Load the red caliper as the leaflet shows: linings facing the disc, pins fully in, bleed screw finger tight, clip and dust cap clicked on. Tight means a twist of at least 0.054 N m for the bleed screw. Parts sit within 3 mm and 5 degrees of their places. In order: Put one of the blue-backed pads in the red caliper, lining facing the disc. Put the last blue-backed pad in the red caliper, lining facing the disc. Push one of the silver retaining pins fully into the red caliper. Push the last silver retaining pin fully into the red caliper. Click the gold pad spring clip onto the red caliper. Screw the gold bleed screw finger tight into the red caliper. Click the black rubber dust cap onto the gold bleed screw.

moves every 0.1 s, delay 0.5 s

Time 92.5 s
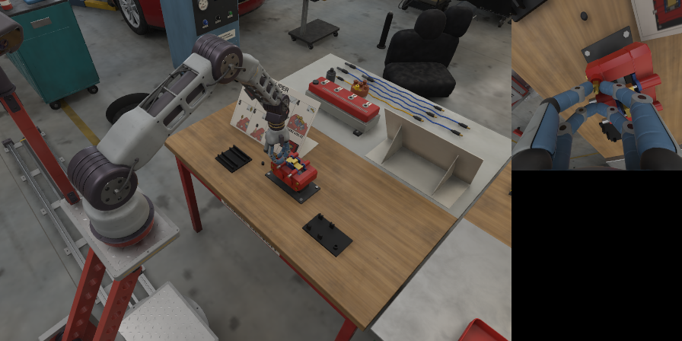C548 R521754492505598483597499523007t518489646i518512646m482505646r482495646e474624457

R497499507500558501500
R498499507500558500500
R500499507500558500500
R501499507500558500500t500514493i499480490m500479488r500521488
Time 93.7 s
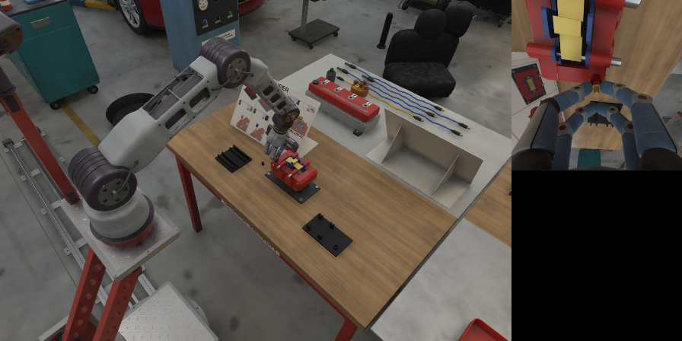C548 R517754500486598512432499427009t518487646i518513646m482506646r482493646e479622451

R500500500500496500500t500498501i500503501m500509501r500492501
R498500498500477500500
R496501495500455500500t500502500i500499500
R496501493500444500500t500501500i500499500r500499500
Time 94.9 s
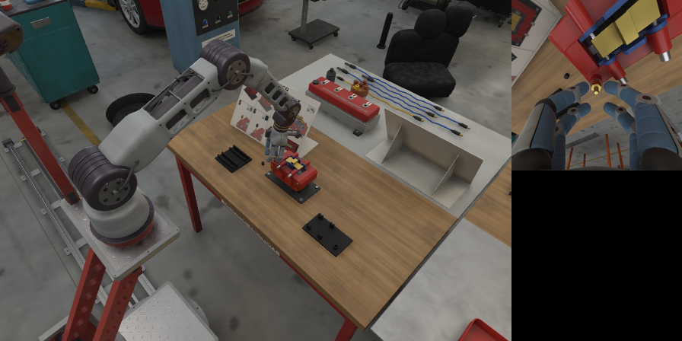C548 R516754496483598496523500403020t518482647i518518647m482518647r482482646e478625453

R507500499500443500500
R507500500501443500500
R507500502501443500500
R506500504500442500500
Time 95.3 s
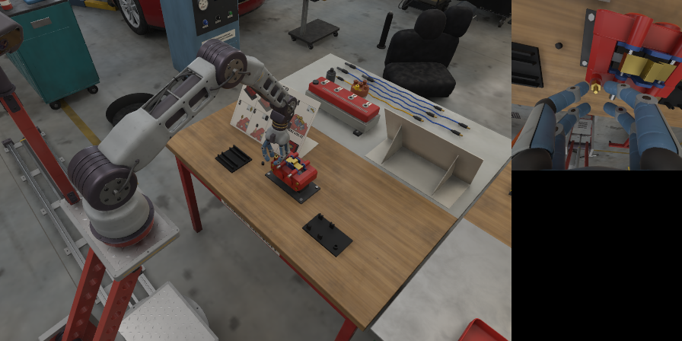C548 R519754493492598484589500454020t518482647i518518647m482518647r482482646e476626456

R505500505500442499500
R504500506501443500500
R503500506501444500500
R502500507500448500500
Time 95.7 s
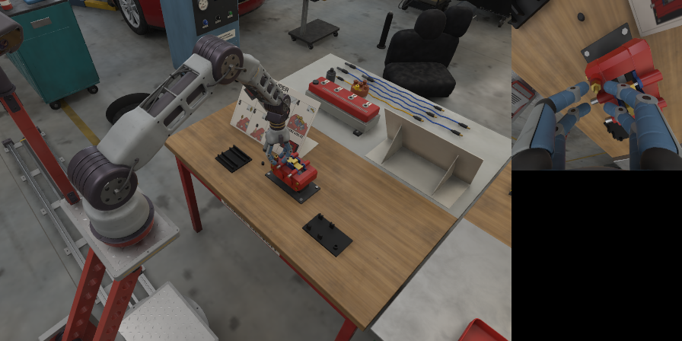C548 R522754492506598484593500537020t518482647i518518647m482518647r482482646e474624457

R500500506500452500500
R500500506500455500500
R499500504500457500500
R498500505500458500500
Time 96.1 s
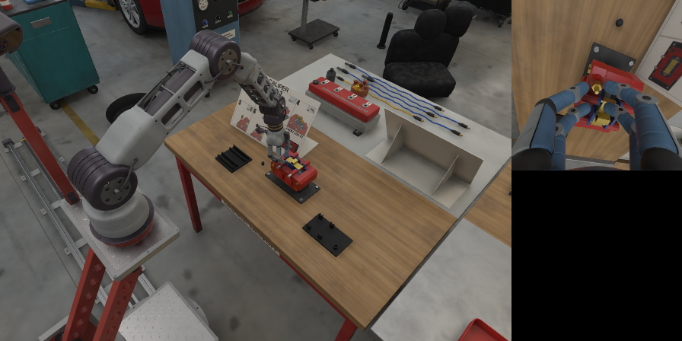C548 R525754495517598495533500594020t518482647i518518647m482518647r482482646e472620456

R497499504501459500500
R496499504501459500500
R496500503500458500500t500501500i500499500m500499500r500501500
R495501503500457500500t500505500i500495500m500495500r500505500
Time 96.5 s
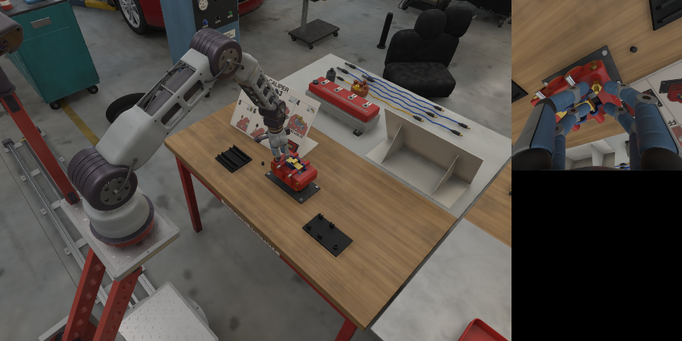C548 R525754498516598506464500593020t518482647i518518647m482518647r482482646e473618454

R495500502500456500500
R496500501500462500500t500505500i500495500m500495500r500505500
R497500501500479500500t500505500i500495500m500495500r500505500
Rt500505500i500500499m500495500r500505500
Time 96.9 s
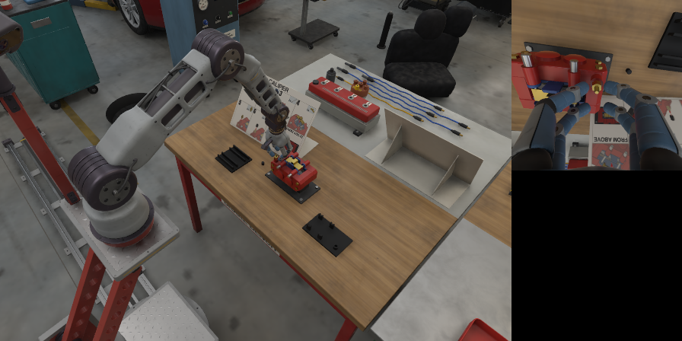C548 R523754500510598515417500555020t518482647i518518647m482518647r482482646e475617452

Rt500500499m500495500r500505500
Rt500500499i500500499m500495500r500505500
R501500500500507500500t500502499m500497500r500503500
R503500499500524500500t500510497i500490497m500491496r500509496
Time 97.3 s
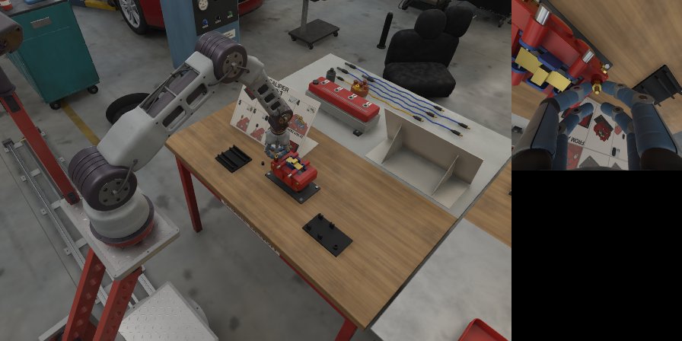C548 R521754501500598518400500502011t518487647i518514647m482513647r482487647e477619451

R505500498500538500500t500517493i500479491m500481489r500519489
R504500498500542500500t500522489i500471485m500474483r500526483
R504500497500542500500
R504500497500542500500
